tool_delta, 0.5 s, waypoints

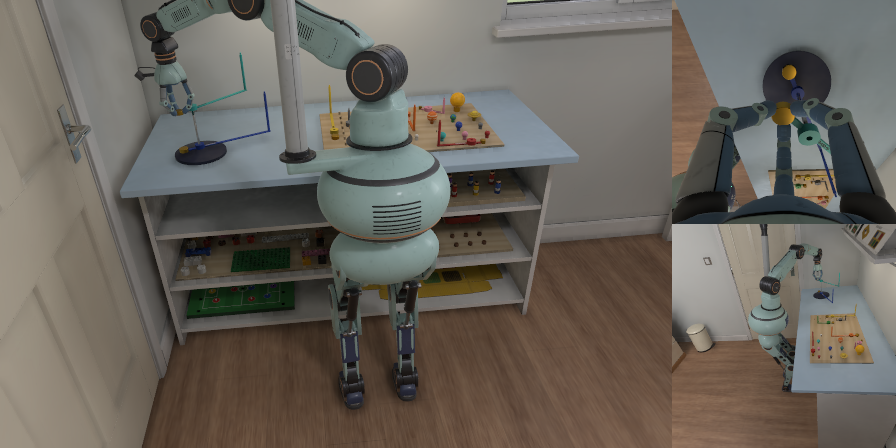R -518 585 1597, 1 100 1, 45 -2 89, 20, tips 0 -18 145, 15 8 146, -16 9 146. Base. Camera 1536, -3 54 84, 100 5 0

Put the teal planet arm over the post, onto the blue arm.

R501499565500500500499t500528483i465481471m534479471
